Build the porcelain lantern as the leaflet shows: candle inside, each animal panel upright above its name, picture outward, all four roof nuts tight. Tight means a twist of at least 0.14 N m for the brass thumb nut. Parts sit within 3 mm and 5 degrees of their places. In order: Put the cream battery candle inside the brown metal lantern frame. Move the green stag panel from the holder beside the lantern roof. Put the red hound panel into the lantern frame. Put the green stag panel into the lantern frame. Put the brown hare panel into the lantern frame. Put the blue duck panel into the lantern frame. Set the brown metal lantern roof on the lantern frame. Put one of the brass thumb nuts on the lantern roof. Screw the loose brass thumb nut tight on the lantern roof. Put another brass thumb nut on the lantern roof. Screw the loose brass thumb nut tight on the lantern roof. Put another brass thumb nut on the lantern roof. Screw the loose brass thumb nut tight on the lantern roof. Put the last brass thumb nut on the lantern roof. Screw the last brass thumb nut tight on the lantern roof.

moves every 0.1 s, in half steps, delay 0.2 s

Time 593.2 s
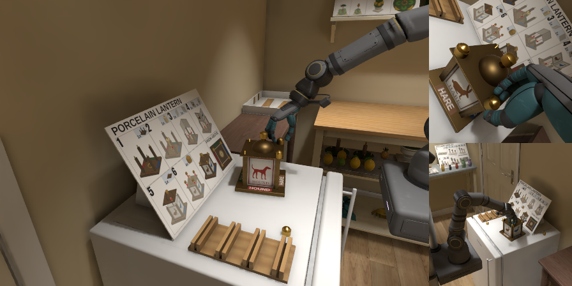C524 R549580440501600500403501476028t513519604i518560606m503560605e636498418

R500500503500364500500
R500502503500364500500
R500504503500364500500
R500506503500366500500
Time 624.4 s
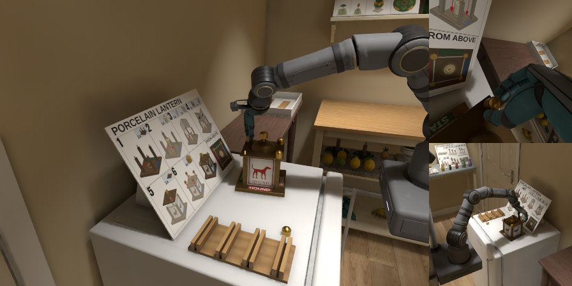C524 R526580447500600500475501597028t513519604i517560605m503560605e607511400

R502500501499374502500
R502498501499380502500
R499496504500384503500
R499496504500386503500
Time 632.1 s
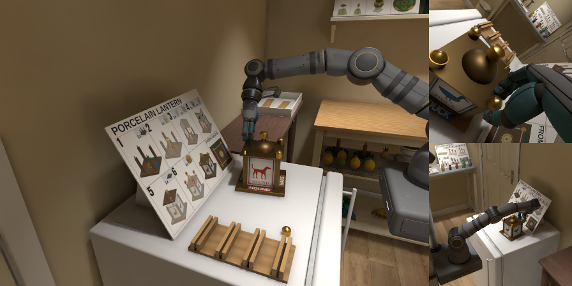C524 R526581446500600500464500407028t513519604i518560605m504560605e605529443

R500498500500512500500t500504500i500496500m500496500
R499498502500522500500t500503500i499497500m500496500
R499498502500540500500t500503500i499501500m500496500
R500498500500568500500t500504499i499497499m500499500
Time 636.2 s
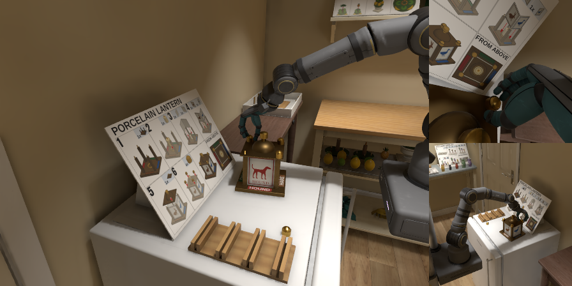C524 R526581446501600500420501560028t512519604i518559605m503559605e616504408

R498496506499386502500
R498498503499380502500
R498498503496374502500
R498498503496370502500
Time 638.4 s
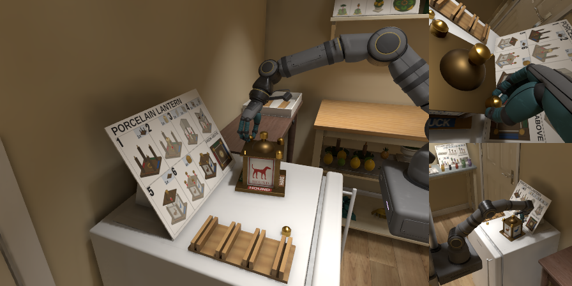C524 R526581446500600500417500444016t513524604i517553605m503552605e617511436

R502498501500630500500t503526488i499481492m500491496
R502498501500622500500t504529486i500478490m500490495
R500498503500618500500t504532484i501476489m501489495
R500498503502618501500t503532483i502474488m501489495
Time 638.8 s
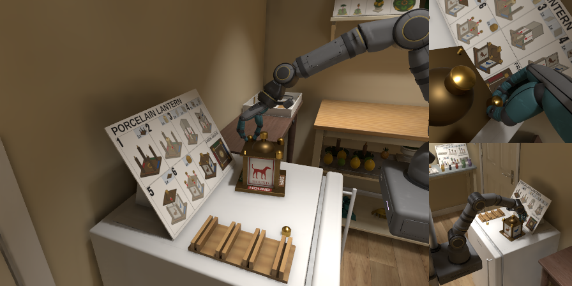C524 R526582446501600500400501507013t513526603i516552605m503552605e620504423

R500498503503622500500t502529485i501476489
R500498503504628498500t502527487i499480491m501490496
R500496503504634498500t503524490i499483493m501492497
R500496503504638498500t502520492i499485494m501493497
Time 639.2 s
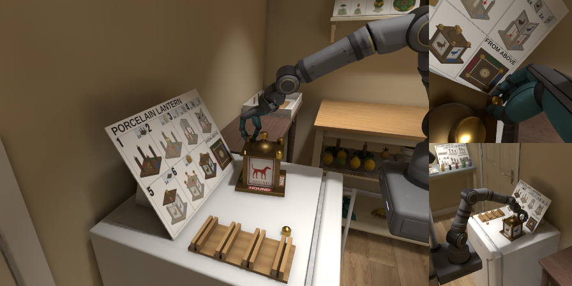C524 R526582446500600498427501569012t512527603i518551605m503552604e615505406

R500496503503638500500t502518493i498487495m500494497
R500498503503638500500t503515495i497490496m500495498
R500498503501630498500t503513495m500496498
R502498501501610498500t503514495
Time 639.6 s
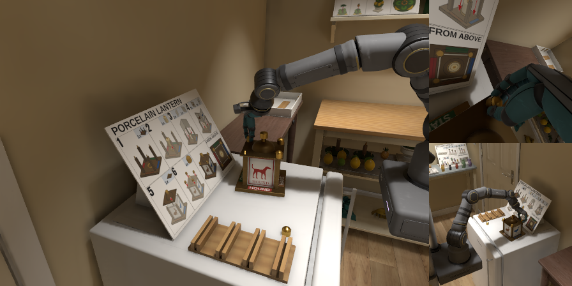C524 R525582447500600500507500600013t511526604i518551605m503551604e598521397

R503498500498580499500t504517494i499488496m501495498
R503498500498546499500t505523491i499484494m501493497
Rt505526489i499481492m501491496
Rt504520492i499484494m501493497
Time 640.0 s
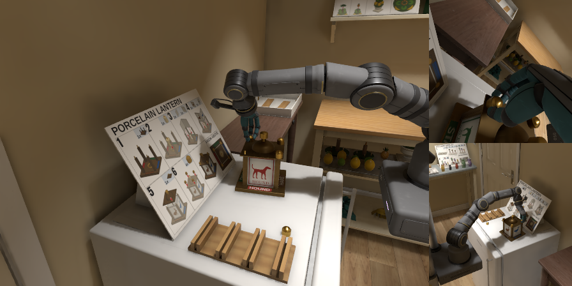C524 R525582447500600501563499577013t511526603i518552605m503552605e587539407

Rt503515494i498488495m501494497
Rt503515495m501495498
Rt503515495i498489496
Rt503513496i499490496m500496498
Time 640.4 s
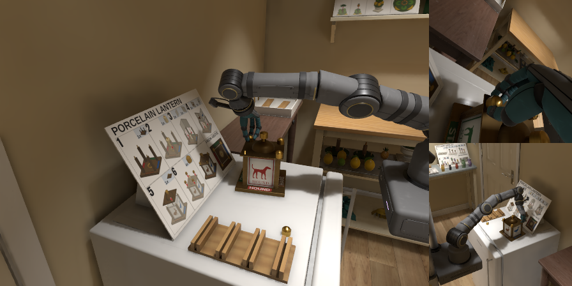C524 R525582447500600500567499574013t512526603i519552605m503552605e586541409

R503498500500496500500t501506499i500496499m500498500
R503498500500492500500t499500500i501500500m500501500
R502494501500480500500t500499500i500501500
R502492501499466502500t500499500i500501500m500502500
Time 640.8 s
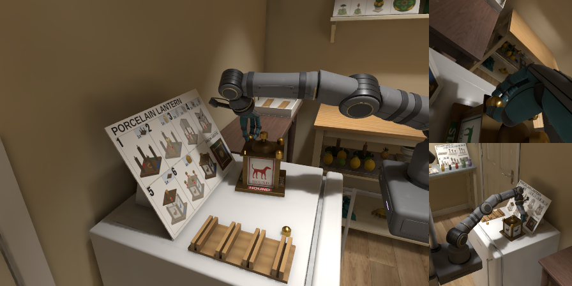C524 R525582447500600500566500575015t512525604i518553605m503552605e587540408

R502492501499434502500t500498500i499502500m500502500
R502492501502402501500t500496500i500505500m500505500
R502494501502378501500t500495500i500505500m500505500
R503494500500368500500t500497500
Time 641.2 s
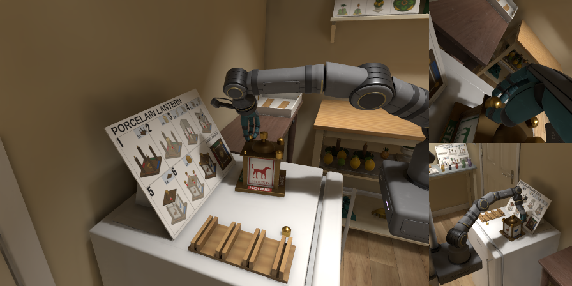C524 R525581447500600500546500589019t512523604i518555605m503555605e593527400

R503496500500364500500i499502500
R503498500500362500500
R503500500500364500500
R502500501499368502500
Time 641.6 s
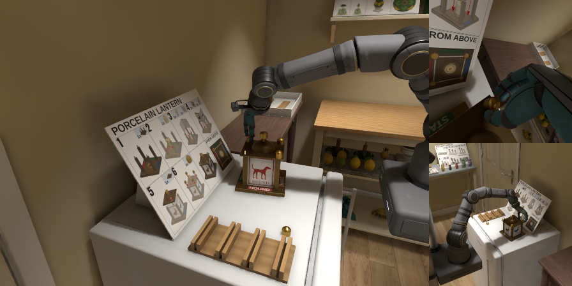C524 R526580447500600500473500596027t512519604i518560605m503559605e609510399

R500498503499374502500
R499496504500380503500
R501496506500382503500
R499496504499380502500
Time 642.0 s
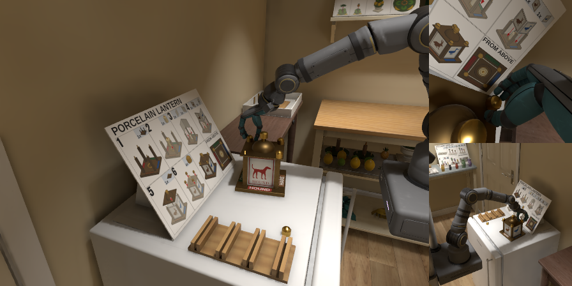C524 R526581446501600499418502558028t512519604i517560605m503559605e617504409

R499496504498374503500
R498496503496368502500
R498496503495364504500
R498498503494364501500e437590581
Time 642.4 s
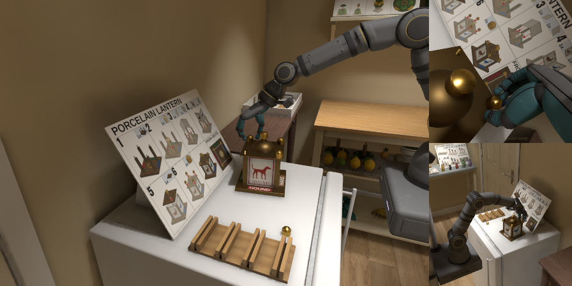C524 R526581446502600502402502483028t512519604i517560605m503559605e619507429

R501502506494372501500
R501506506497398500500
R504508505497430500500
R502504504498462499500
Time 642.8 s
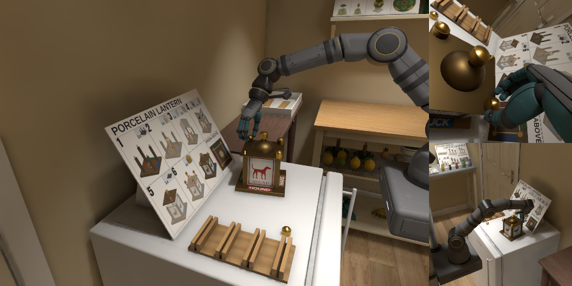C524 R526581446500600501441500419028t512519604i517560605m503559605e609522441

R503502502
hold
hold
hold
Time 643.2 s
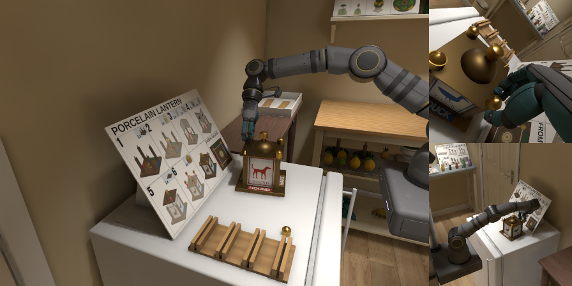C524 R526581447500600500462500408028t512519604i517560605m503559605e605527442

R500498500500502500500t501503501i500496500m500496500
R500498500500504500500t501504501i500494500m500495500
R500498500500508500500t501504500m500495500
R500498500500512500500t500505500i500495500m500495500
R500498500499524502500t500505499i500497499m500499500
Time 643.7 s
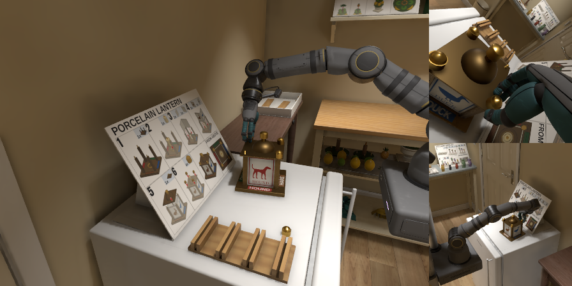C524 R526581447500600500461500408023t513521605i517557606m503556605e605527442

R500500500500540500500t502519494i500488496m501495498
R500498500502570501500t503529487i499482492m501492496
R500498500502598501500t503527488i499483493
R500498500502620501500t503527488i499482493m500491496
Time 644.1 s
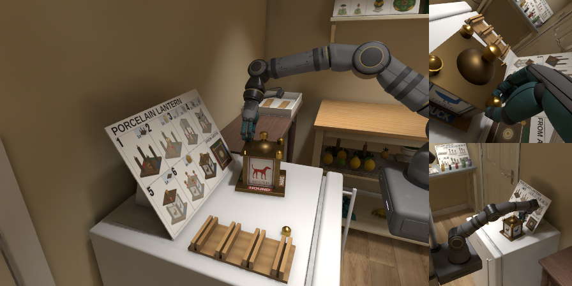C524 R526581446500600500450500413015t513525604i518553605m503553605e608523441

R499498502500628500500t503530486i500480492m500490496
R499498502500630500500t504532484i499479490m500489495
R500500500500628500500i496481491
R498498499502622501500t507525489i493487494m500493497
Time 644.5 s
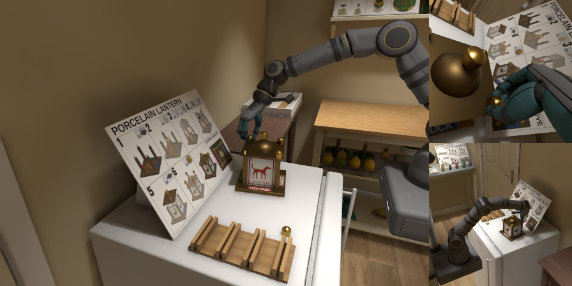C524 R526582447501600500406501467010t511527604i523549604m503551604e619507429

R498498499502616501500t509518493i493491496m501495498
R497498500502616501500t511514495i492493497m501496498
R496498502502618501500t510510497i495493497m501496499
R498498503503622500500t508509497i497492497m501497499
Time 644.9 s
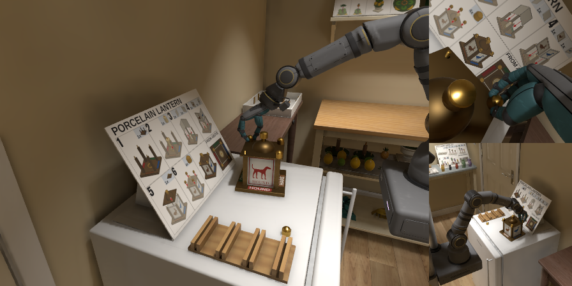C524 R526582446501600499404501529010t508529603i522550604m503552605e619503417

R498498503503626500500t505512496i498489496m501495498
R498498503504628498500t503517494i498486495m501494498
R498496503504630498500t503524490i498482493m501492497
R499496502504630498500t503529486i499479491m501491496
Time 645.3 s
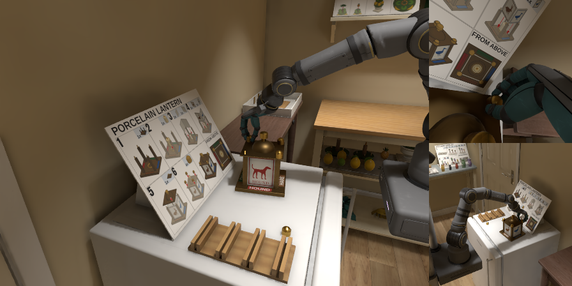C524 R526582446500600498453501588013t516527604i518553605m503552604e609510398

R500498500504630498500
R502498501501618498500t501529486i502480492
R501498498500598500500t498526488i504481492
R503498500500568500500t496524489
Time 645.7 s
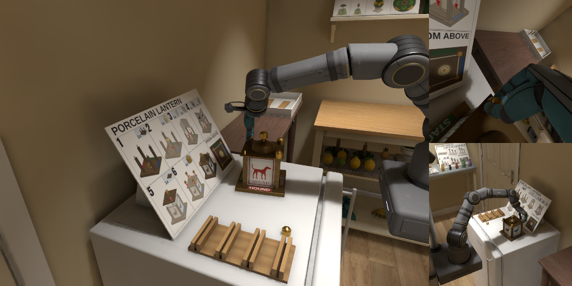C524 R525582447500600500527500596010t519528603i513552605m503551604e593527398

Rt495521491i501484494m500493497
R503498500498514499500t495518493i496489495m500494497
Rt495514495i496493497m500494498
Rt495512496i498493497m501495498
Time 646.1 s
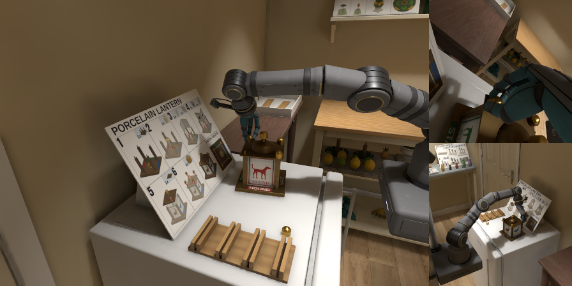C524 R525582447500600501560499580009t518529603i521548604m504552605e588537404

Rt495511497i498493498m501494498
Rt495510497i499494498m501495498
R505498496500496500500t498505498i499497499m500497499
R505498496500492500500t500500499i501500500m499500500
R504496498500482500500t500499500i500501500m500501500
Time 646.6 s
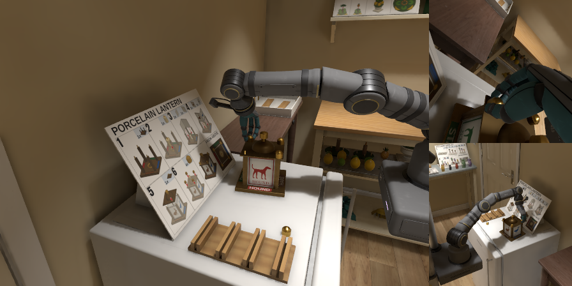C524 R525581447500600500562500579011t516528604i519550605m503552605e587537405

R504494498498468499500t499499500i500501500m500502500
R503492500498440499500t499498500i499502500m500503500
R503492500500406500500t499497500i500503500m500504500
R503492500500378500500t497494500i499506500m500505500
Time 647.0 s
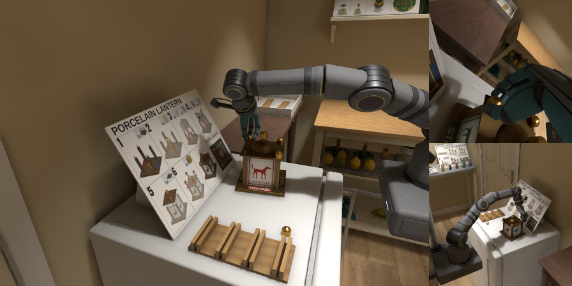C524 R525581447500600501555500583015t518526604i519552605m503554605e589534403

R504496498500364500500t496493500
R504498498500360500500t497496500m501502500
R501500498500360500500t498499500
R502500497500364500500
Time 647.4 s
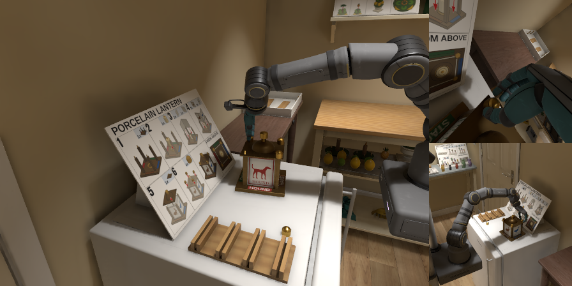C524 R526580447500600500490500599027t514519604i518558605m503559605e605513396

R501500498500368500500
R503500500500374503500
R502498501500378503500
R500496503500382503500
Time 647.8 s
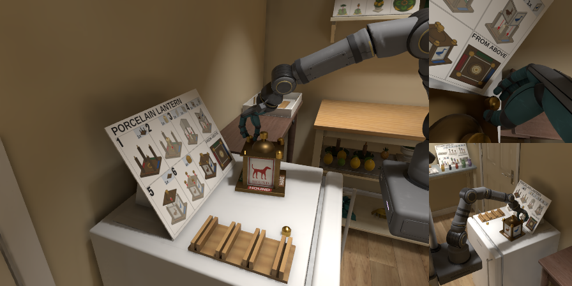C524 R526581446502600499423502564028t513519604i518559605m504559605e616504408

R499494502500376503500
R499494502499370504500
R497494500499362504500
R499498502498360503500
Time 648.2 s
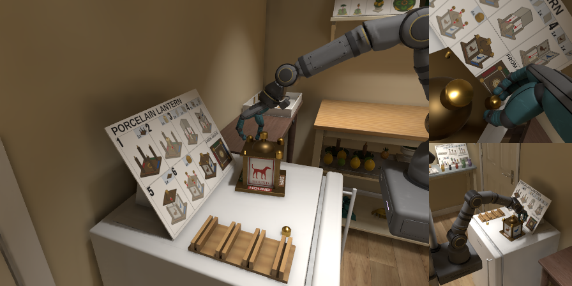C524 R526581446502600500400502500028t513519604i518559605m504559605e619505425

R499500502498360503500
R500504503498364503500
R502506501499386502500
R502508501499416502500
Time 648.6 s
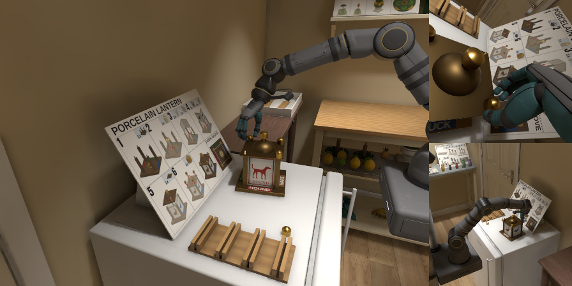C524 R526580446501600501423501436028t513519604i518559605m504559605e614514437

R501506498500452500500
hold
hold
R500500500
